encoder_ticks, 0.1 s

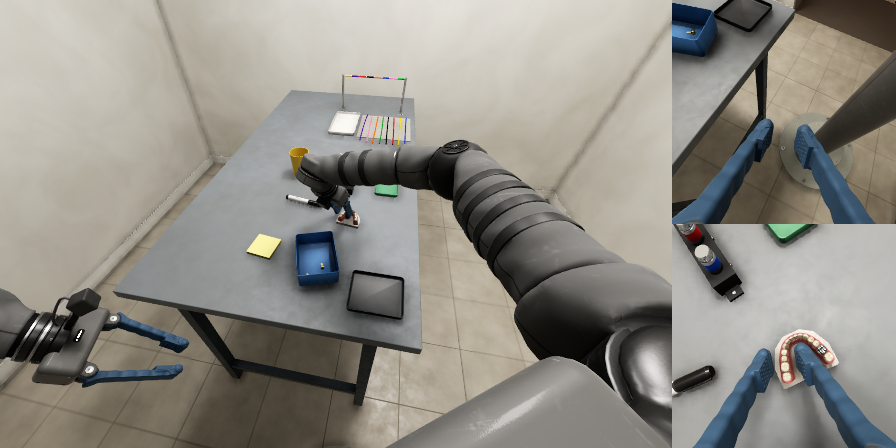R joints 84 26 -109 64 -143 90 81, 708 -313 37, 26 -43 -87, -86 -51 0, 26. L joints 61 68 -75 121 -84 72 -86, 369 157 133, -19 -70 -69, -97 26 0, 26. Camera 96 -32 630, 66 -28 -70, -39 -92 0
3006,2342,813,2777,426,3067,2967,26,2739,2826,1199,3421,1098,2862,1066,26

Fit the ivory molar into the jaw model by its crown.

3017,2346,812,2787,428,3076,2963,26,2739,2826,1199,3421,1098,2862,1066,26
